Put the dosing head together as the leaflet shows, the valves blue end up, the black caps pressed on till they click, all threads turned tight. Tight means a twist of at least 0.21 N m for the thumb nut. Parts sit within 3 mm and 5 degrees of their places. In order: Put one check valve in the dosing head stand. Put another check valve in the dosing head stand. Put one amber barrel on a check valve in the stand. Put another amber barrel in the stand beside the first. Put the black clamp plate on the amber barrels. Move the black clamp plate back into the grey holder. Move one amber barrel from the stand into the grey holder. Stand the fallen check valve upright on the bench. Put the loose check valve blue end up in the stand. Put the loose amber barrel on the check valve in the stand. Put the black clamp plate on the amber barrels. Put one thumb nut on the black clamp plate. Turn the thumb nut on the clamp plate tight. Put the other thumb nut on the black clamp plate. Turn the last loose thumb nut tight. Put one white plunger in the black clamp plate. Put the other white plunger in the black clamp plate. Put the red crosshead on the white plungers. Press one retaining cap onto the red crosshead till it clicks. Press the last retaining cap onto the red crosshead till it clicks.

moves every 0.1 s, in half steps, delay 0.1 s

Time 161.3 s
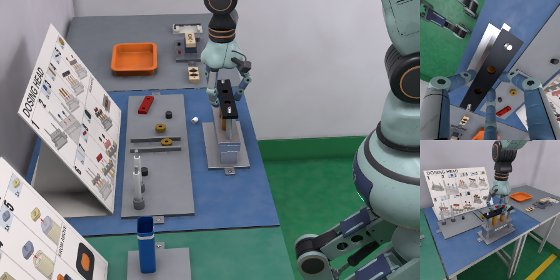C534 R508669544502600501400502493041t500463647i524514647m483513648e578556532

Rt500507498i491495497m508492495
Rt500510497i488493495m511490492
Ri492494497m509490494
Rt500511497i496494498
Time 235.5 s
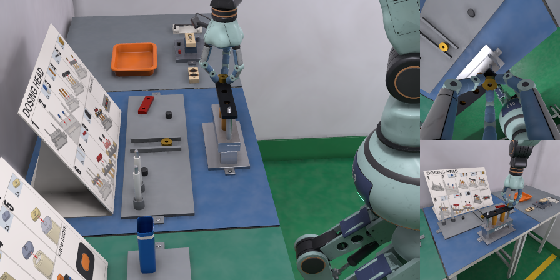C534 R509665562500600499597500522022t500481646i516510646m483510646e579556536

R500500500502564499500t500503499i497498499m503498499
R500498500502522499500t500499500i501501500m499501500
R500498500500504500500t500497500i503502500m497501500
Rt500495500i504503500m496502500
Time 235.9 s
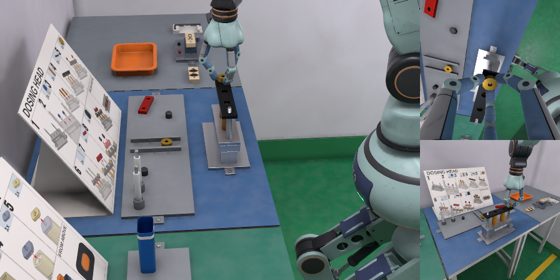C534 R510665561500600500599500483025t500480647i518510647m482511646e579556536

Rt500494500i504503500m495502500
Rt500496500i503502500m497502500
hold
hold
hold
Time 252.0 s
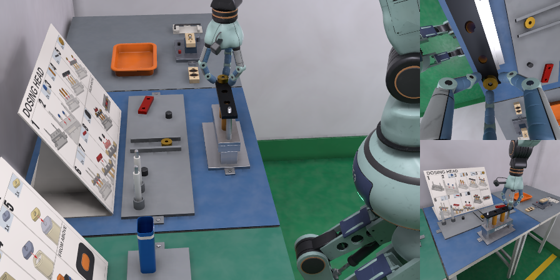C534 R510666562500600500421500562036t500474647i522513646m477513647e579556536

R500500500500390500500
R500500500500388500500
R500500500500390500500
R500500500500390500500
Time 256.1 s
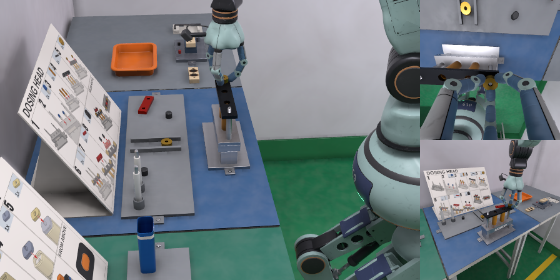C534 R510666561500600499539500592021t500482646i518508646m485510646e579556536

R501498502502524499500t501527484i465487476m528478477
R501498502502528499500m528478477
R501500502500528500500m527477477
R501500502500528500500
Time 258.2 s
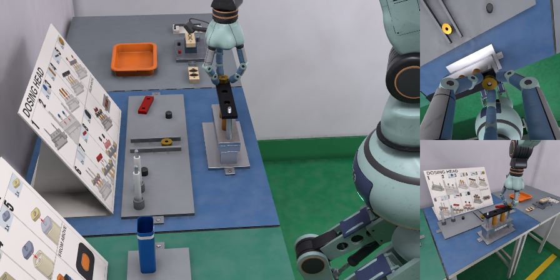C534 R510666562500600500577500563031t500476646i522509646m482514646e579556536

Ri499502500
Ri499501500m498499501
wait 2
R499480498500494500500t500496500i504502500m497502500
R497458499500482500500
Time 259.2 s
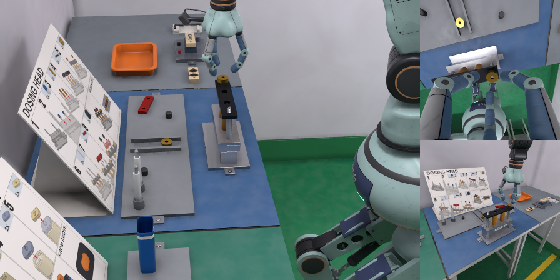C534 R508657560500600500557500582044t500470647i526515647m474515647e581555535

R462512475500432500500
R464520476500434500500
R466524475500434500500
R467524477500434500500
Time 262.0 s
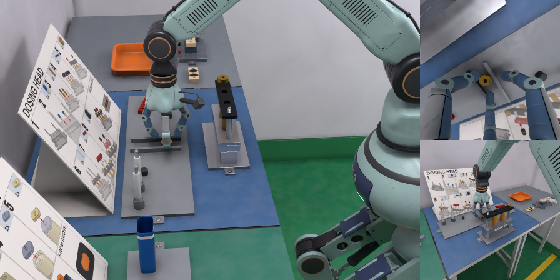C534 R475695538501600500417501444044t500470647i526515647m474515647e545580533

R500520500
R500516500
R500512500
hold
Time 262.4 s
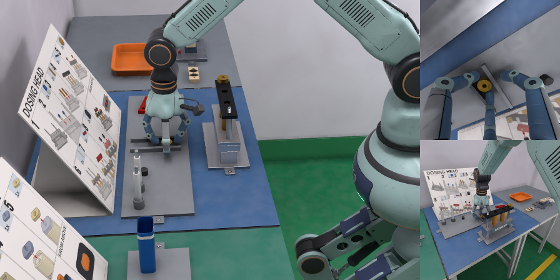C534 R475699537501600499417500444044t500470647i526515647m474515647e543581533

hold
Rt500506500i496498500m505497500
Rt500510500
Rt500505500i496498500
Rt500505500i496498500m505497500
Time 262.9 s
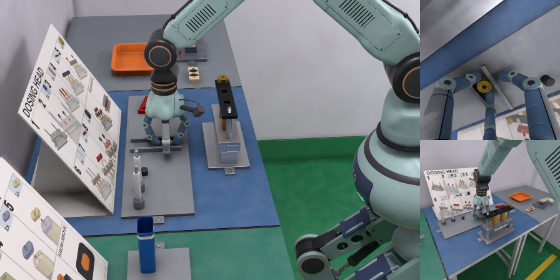C534 R475699537500600499417500444036t500475647i524513647m478513647e543582533

Rt500501500i496498500m501500500
Ri498499500m501499500
Rt500505498i495497498m506496497
Rt500509496i491495495m512492494
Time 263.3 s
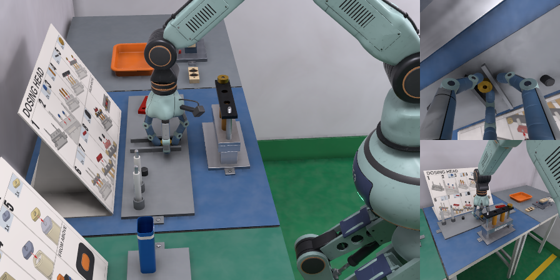C534 R475699537500600499417500444030t500477647i520511647m479513647e543582533

Rt500511495i488493494m515490493
Ri492495496m513490494
Rt500510496m511489494
Rt500508497i497499499m509490495
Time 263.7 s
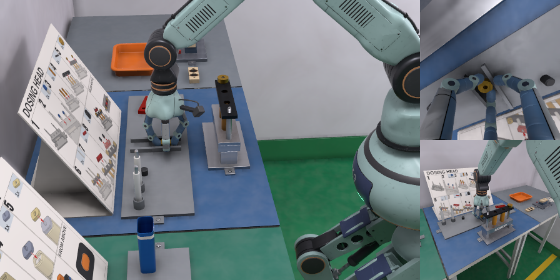C534 R475699537500600499417500444023t500479646i514508644m482513646e543582533

Rt500507498i499500500m507491496
R502498499500498500500t500507497
R502482499500492500500m507491496
R502462499502482499500
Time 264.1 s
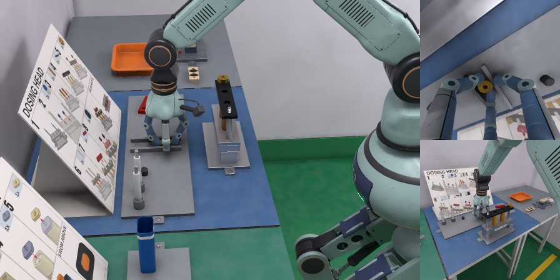C534 R475699537500600499417500444024t500479646i514508644m482512646e543582533

R508448499502460499500i498498499m506490496
R514444497502440499500
R520444496502432499500t500508496i498498498m507489495
R526450494501432497500t500509496i497498498m509489494
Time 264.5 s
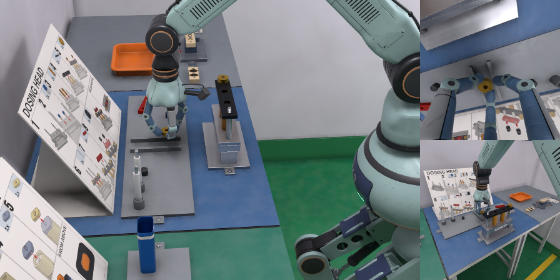C534 R477689537501600500437501422022t500479646i512507643m482512646e548576532

R531452492501434497500t500510496i496498498m510488494
R535454490501434497500
R537456491500432496500
R539458491500432496500i499500500m509487494
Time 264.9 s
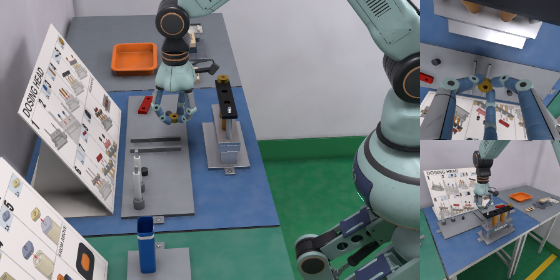C534 R483678535501600502483502401019t500479646i509505641m482512646e556569531

R541460490500432496500
R544460491500432496500
R546462490500430496500
R547464489500432496500
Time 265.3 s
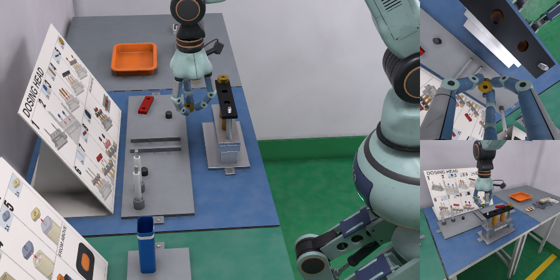C534 R492669533503600503535502406019t500479646i509505642m482512646e566562530

R547468488500434496500
R547470489500432496500
R549472489500432494500
R551476488500432494500
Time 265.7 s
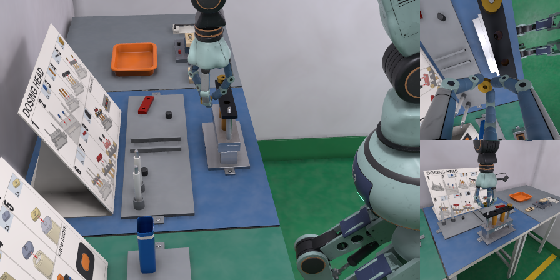C534 R503662531504600505577500436019t500479646i509505642m482512646e577557529

R545488488498442494500
R536500492498454494500
R520510496498472496500t500511495i499499499m508486494
R506514498499488498500
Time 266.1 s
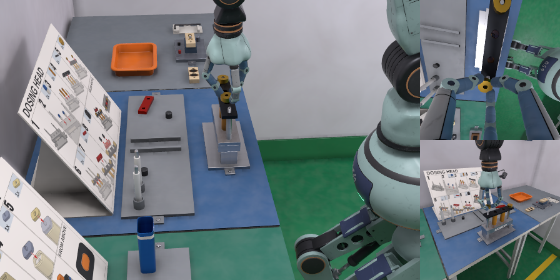C534 R513659529505600506597496476019t500479646i509505642m482512646e586554529

R500510500
hold
R500500500
hold
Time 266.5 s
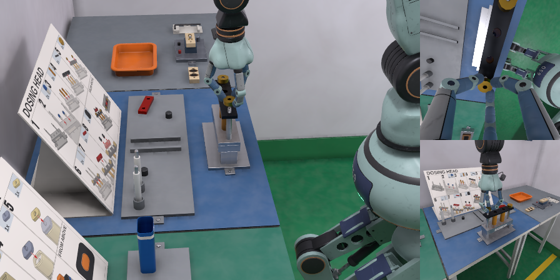C534 R514661529506600506598496481019t500479646i509505641m481511646e585554529

R500500500499500503500
R501502502492500507500
R502504504487500512500
R503506503490500508500t500510496
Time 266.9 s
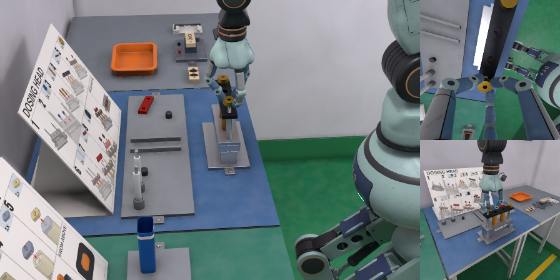C534 R514661529502600502598498481019t500479646i509505641m481511646e587553529

R501504502
R500504500
R500506500
R500508500
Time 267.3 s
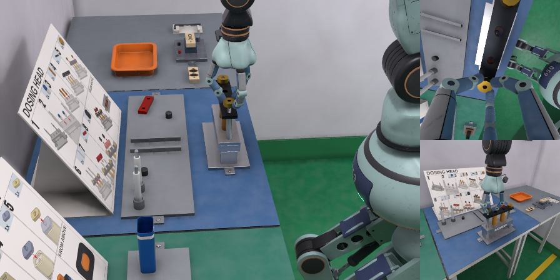C534 R514662529500600499598500481019t500479646i509505641m481511646e588553530

R500508500
R500508500
R500508500
hold
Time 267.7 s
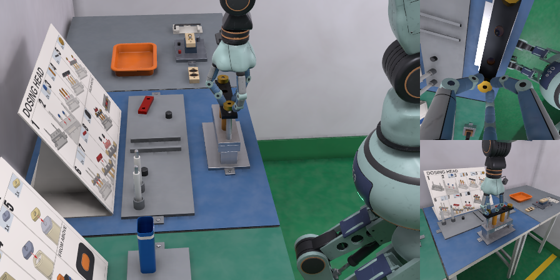C534 R514664529500600499598500481019t500479646i509505641m481511646e587553530

hold
hold
R503500497498546501500
R504500494498594501500
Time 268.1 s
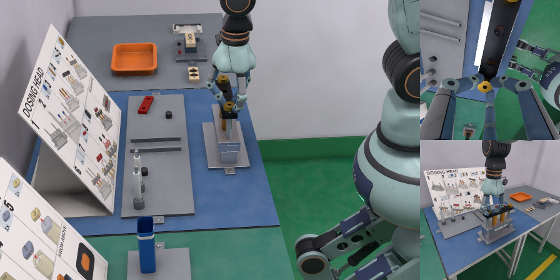C534 R514664529500600499597500477019t500479646i509505641m481511646e587553530

R505500491500610500500
R503500492500610500500t500512495i500499500
R501500491498610501500t500511496
R498500490497610499500
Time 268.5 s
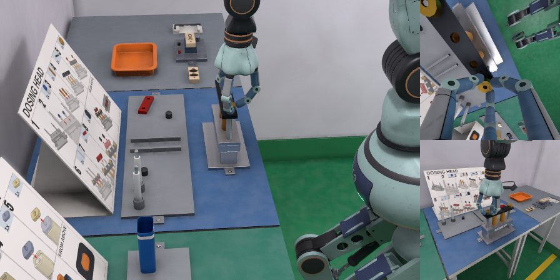C534 R515665527498600500549501413019t500479646i509504641m481512646e588553529

R496500491497612499500
R496500491500610500500
R495500493500612500500
R493500494498610501500
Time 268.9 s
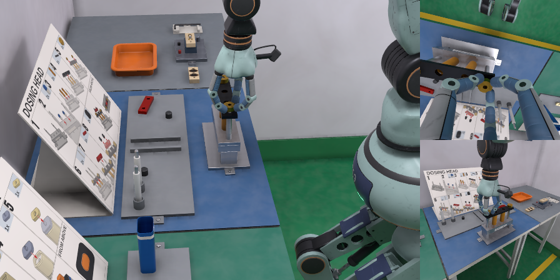C534 R514665525498600501467500406019t500479646i509504641m481512646e588553529

R492500497498610501500t500511495i500502500
R491500499498610501500t500510496
R491500499498612501500
R490500502498608501500i499499500
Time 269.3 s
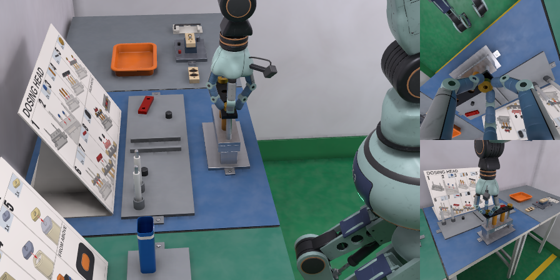C534 R512665524499600502408499461020t500479646i509506641m481512646e586554529

R491500504498612501500
R491500506500614500500
R494500507500612500500i500501500
R495500509498610501500
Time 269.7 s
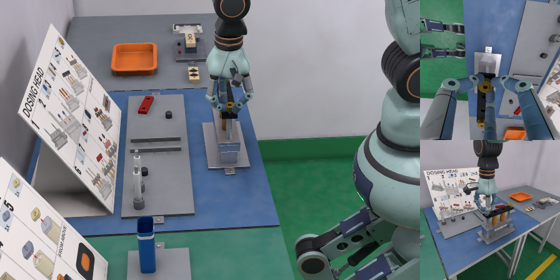C534 R510665525500600502410499544019t500479646i509505642m481512646e584554529

R497500510498610501500
R499500509500610500500i499499499
R502500510500612500500
R504500509500610500500
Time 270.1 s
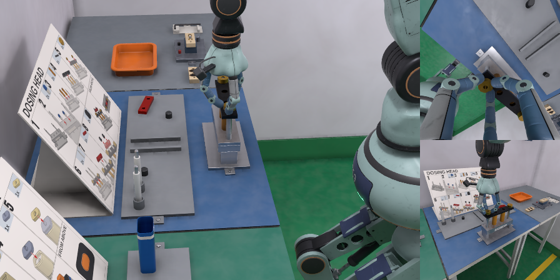C534 R510665527501600501473499596020t500479646i509506641m481512646e582555529

R506500509500612500500i500501500
R507500508498610501500
R509500505498610501500i499499500
R509500505500612500500
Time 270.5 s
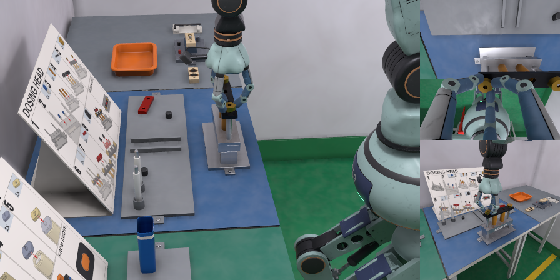C534 R511665529501600499553500585020t500479646i509506641m481512646e583554529

R510500503500612500500
R509500501500604500500t500508497i501500500m507489496
R506500500500562500500t500503499i500501500m502496499
R502500499500522500500t500499500i501501500m499500500
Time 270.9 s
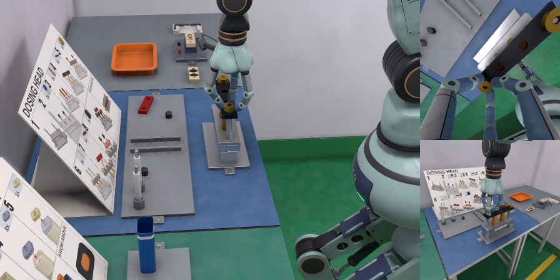C534 R513665529500600499597500523020t500479647i509506641m481512647e585554530

Rt500497500i503502500m497501500
Rt500495500i505503501m495502500
Rt500493500i511506503m493503500
Rt500495500i511506504m496502500
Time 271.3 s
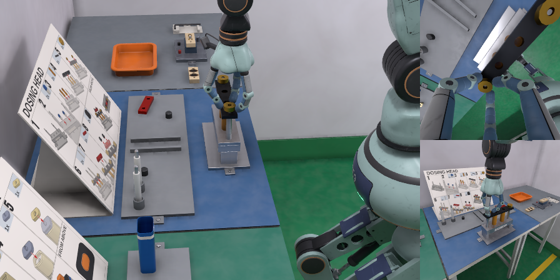C534 R513665529500600499598500519028t500474647i512508642m477514647e586554530

Rt500498500i510505504m499500500
hold
Ri504501501
hold
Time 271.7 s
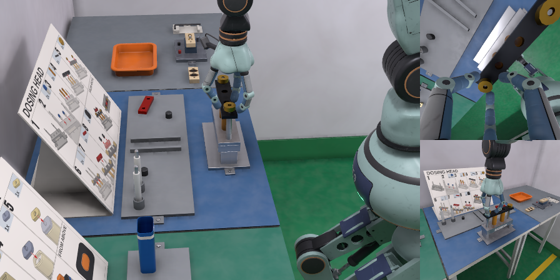C534 R513665529500600499598500519041t500471647i523514646m475515647e586554530

hold
R498500496i501501500
R500500494
R499500492
R499500492502500499500
